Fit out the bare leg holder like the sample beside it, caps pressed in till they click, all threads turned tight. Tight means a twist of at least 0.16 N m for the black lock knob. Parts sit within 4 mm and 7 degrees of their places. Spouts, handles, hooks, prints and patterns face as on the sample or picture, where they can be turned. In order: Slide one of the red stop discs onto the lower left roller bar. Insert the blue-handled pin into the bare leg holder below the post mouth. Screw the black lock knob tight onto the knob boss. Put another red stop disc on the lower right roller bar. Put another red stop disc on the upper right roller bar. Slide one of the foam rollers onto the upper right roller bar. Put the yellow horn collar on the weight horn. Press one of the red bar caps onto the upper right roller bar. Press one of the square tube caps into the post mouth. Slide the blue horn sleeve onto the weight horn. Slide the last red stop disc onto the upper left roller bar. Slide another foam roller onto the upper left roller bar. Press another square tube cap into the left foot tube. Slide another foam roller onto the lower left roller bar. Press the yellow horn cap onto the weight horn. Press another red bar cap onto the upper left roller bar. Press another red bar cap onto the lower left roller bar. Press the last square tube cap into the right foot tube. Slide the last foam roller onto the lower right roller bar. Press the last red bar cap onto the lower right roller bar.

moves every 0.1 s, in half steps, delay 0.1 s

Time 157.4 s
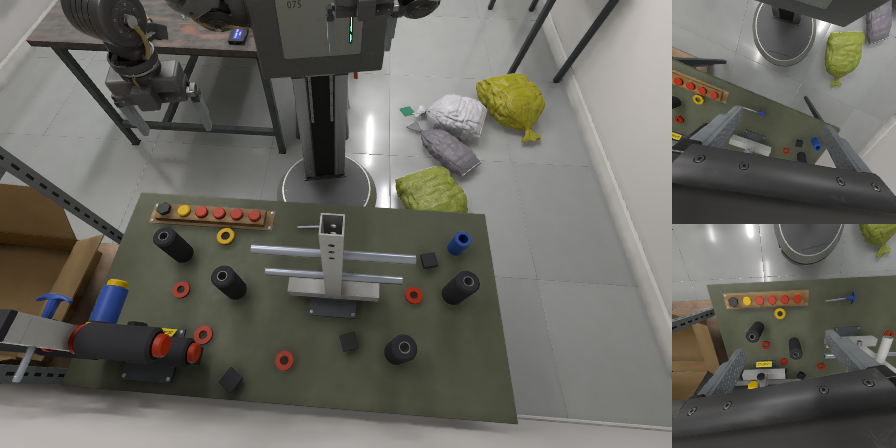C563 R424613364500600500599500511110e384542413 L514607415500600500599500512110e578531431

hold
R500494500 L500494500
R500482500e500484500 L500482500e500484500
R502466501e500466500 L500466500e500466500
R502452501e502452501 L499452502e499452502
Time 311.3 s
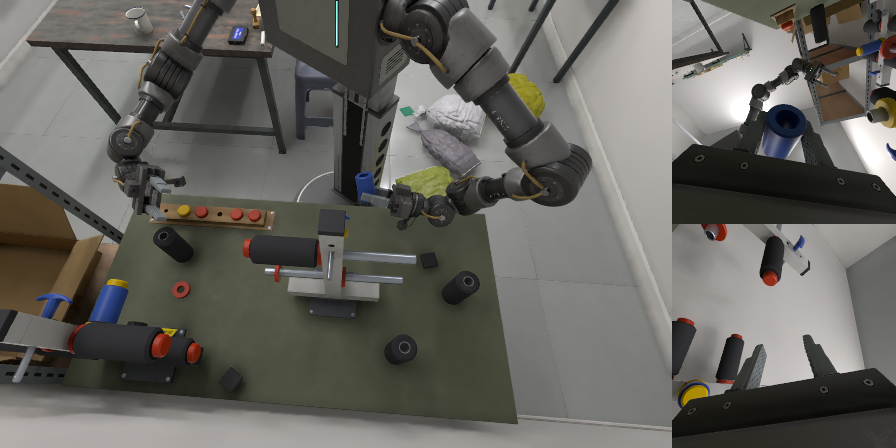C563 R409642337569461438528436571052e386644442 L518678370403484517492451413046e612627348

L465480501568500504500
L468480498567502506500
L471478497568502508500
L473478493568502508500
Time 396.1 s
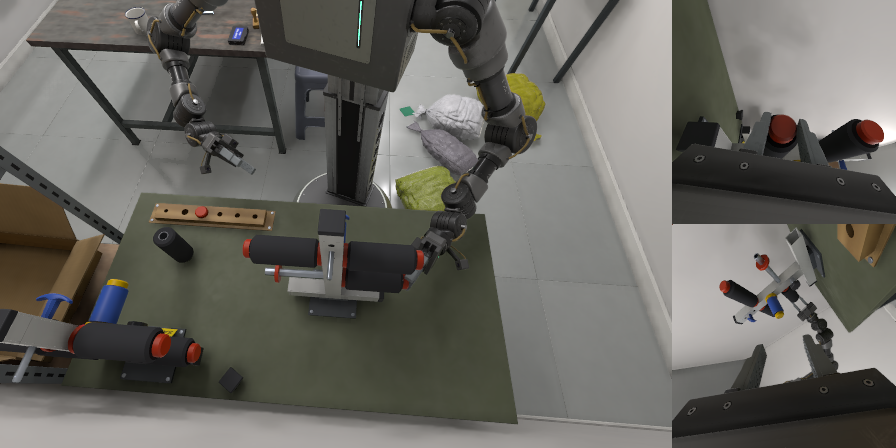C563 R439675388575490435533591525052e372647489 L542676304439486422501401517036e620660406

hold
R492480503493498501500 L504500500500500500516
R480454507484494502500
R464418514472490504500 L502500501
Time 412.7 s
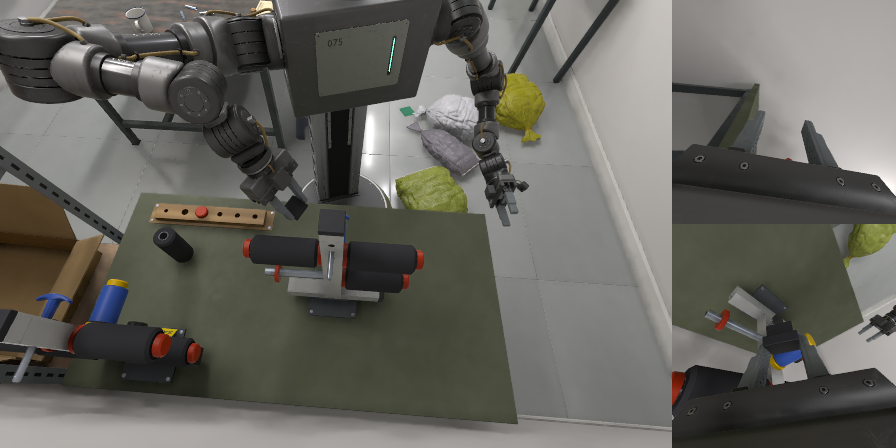C563 R481651340545587479552493585040e390574361 L630701361496486401491401514052e631681487

R552626543494468487500e523604443
R553628541493470486500
R554626537491470485500
R555624535490470487500
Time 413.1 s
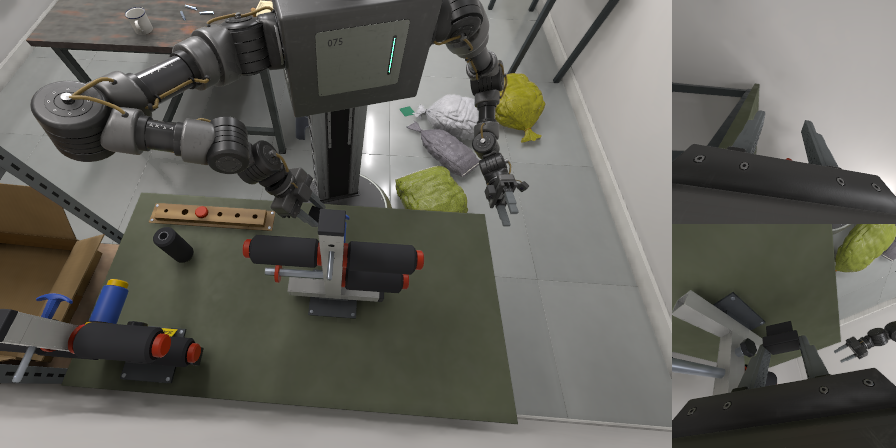C563 R492677349556582487530494595040e395594349 L630701361496486401491401514052e631681487

R554618531490472487500e527632481
R551610527490476487500e524618488
R539586520491482490500e516594498
R527560513494488493500e512568503
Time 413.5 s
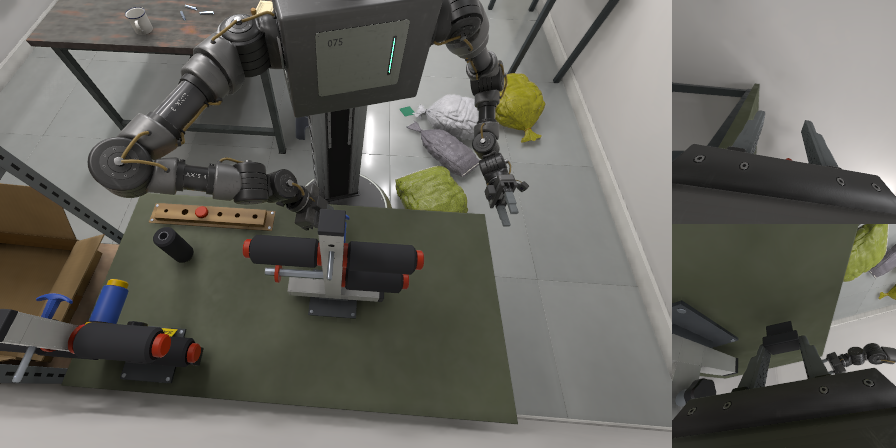C563 R502699355565576494511498599040e400619344 L630701361496486401491401514052e631681487

R514532508497494497500e507538503
R506514502e502516501
Re500504500
hold
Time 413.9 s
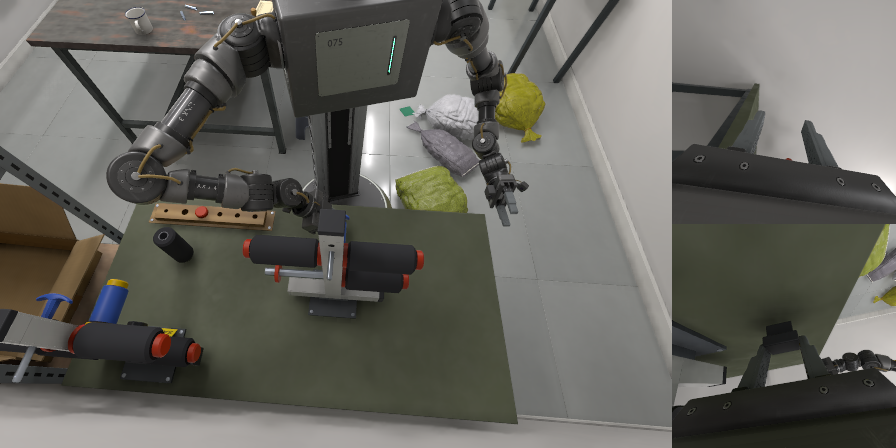C563 R505705357566575496507500600040e402628345 L630701361495486401491401514052e631681487

hold
R500504500
R500506500
R500512500
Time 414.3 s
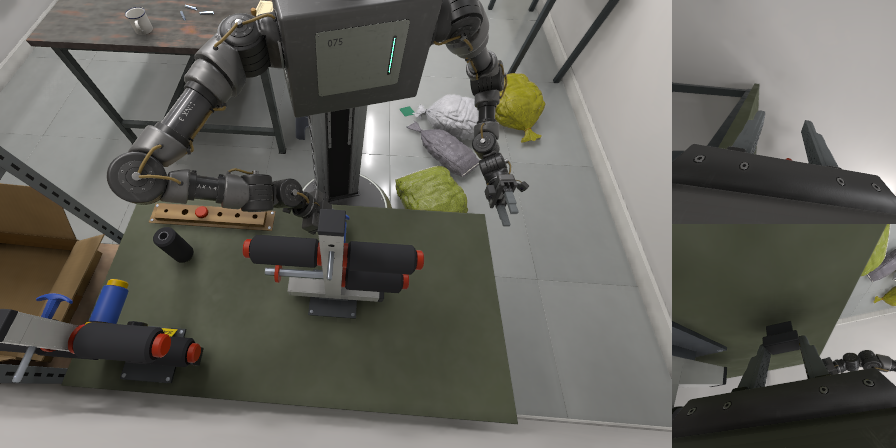C563 R505705357566575495507500600040e402628345 L630701361495486401491401514052e631681487

R500516500
R500518500
R499516502
R500512500
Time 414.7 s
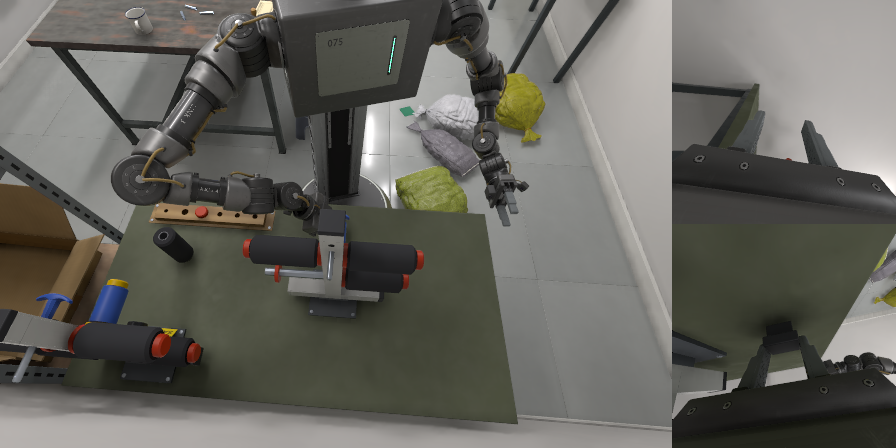C563 R505709357566575495507500600040e402631345 L630701361496486401491401514052e631681487

R500510500
hold
hold
hold
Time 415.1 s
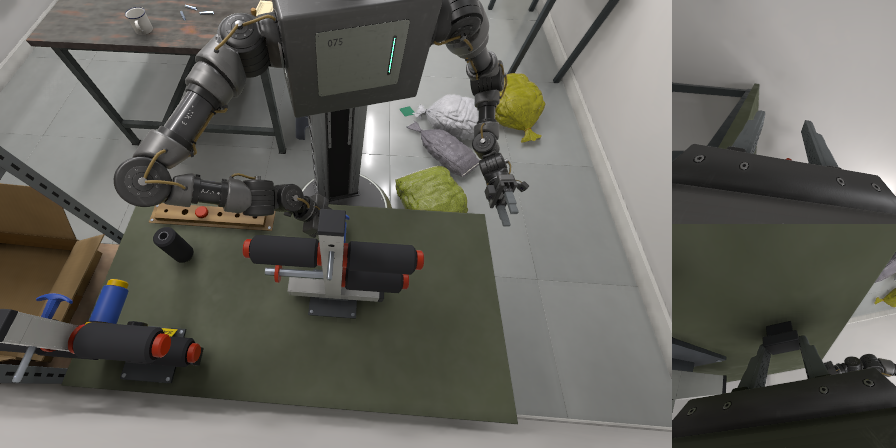C563 R505710357566575495507500600040e402632345 L630701361496486401491401514052e631681487

R500498500500500500515
hold
hold
hold
hold
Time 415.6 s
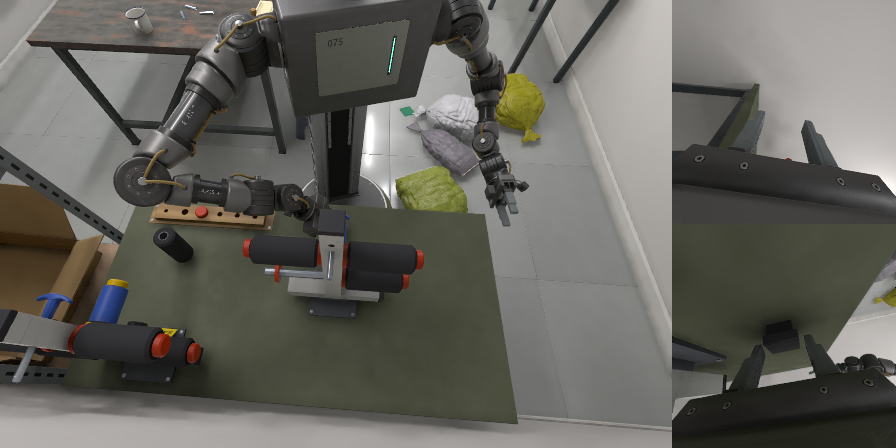C563 R505710357566575495507500600055e402632345 L630701361496486401491401514052e631681487

hold
R497496501
R495488502
R493476501499500502500
R491464501500500506500
R494456500501500513506e526438474
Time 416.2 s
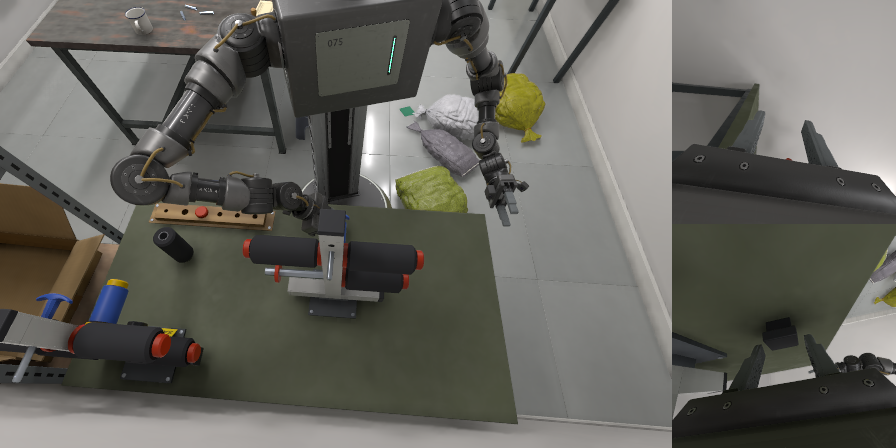C563 R504708357566575495507500600055e401630345 L630701361495486401491401514052e631681487

R500460500504500523500
R506472500502500527500
R509484499501500524500
R507494499500500515500
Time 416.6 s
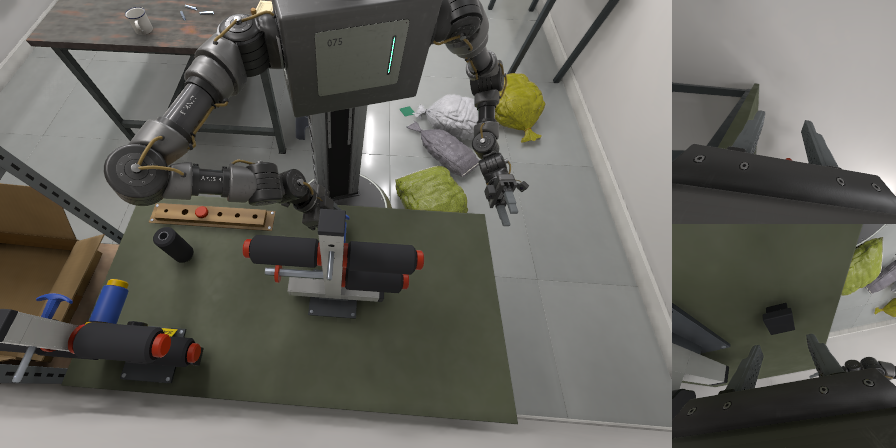C563 R504700357556583496507500600061e411617339 L630701361496486401491401514052e631681487

hold
R498500499501500503500
hold
hold
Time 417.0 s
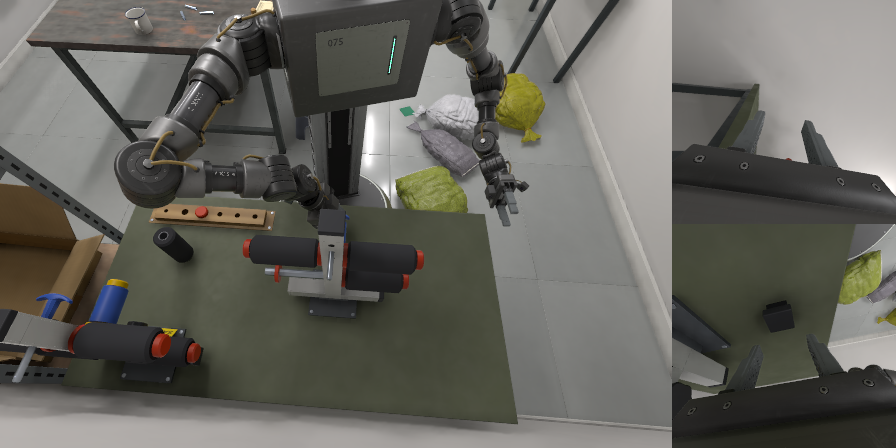C563 R505699357550587496507500600061e418612336 L630701361496486401491401514052e631681487

hold
hold
R500512500
R502526501
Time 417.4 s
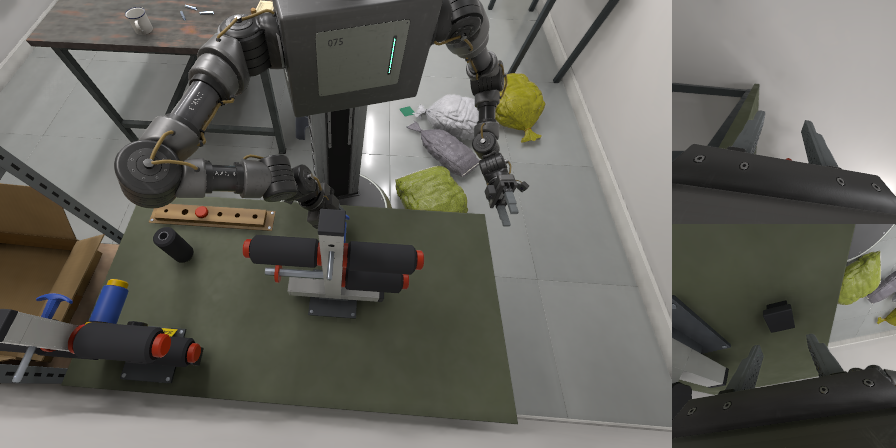C563 R505699357550587497507500600061e418612336 L630701361496486401491401514052e631681487

R502542501
R502550501
R500544500
R498530499
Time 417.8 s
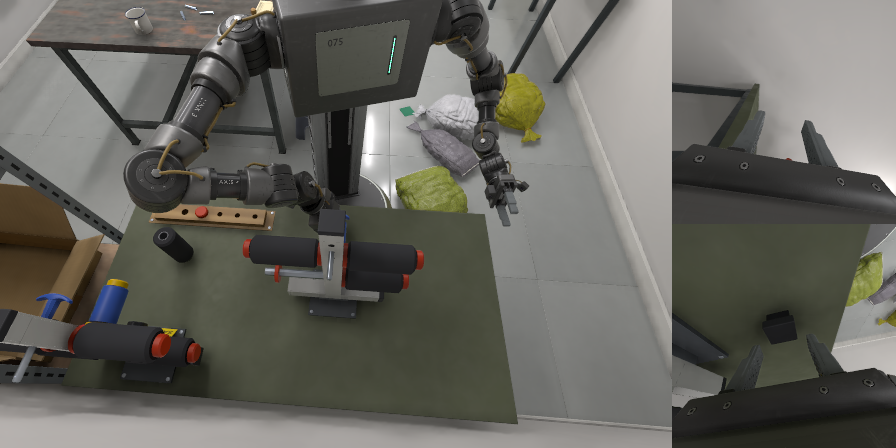C563 R505707357550587497507500600061e418619336 L630701361496486401491401514052e631681487

R498514499
hold
hold
R500500500498500499460
R500500500498500499460
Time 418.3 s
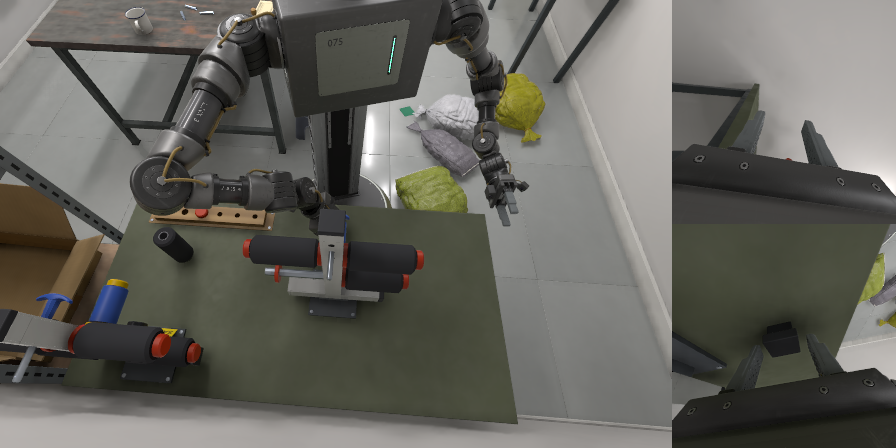C563 R505711357550587497507500600061e417623337 L630701361495486401491401514052e631681487

R500500500500500500460
hold
R500498500500500500460
R500498500500500500490
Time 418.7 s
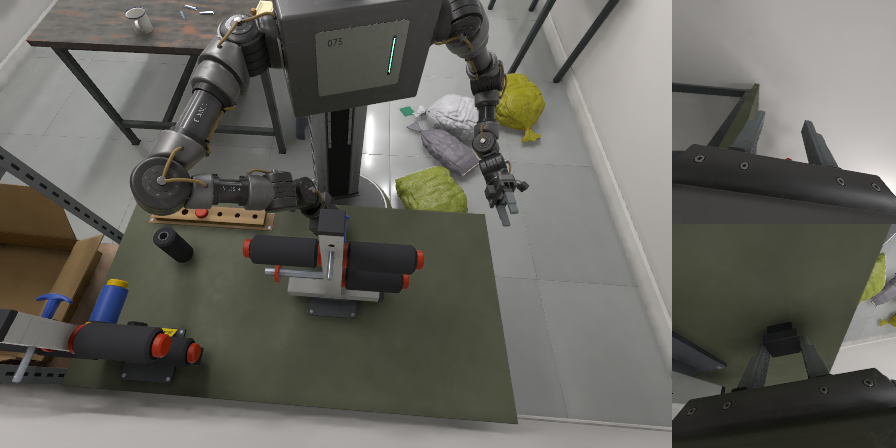C563 R505711357550587496507500600041e417623337 L630701361496486401491401514052e631681487

R500498500500500500490
R500490500500498500490e504482495
R498478499498496499500e500472496
R493464495494490500500e489468500
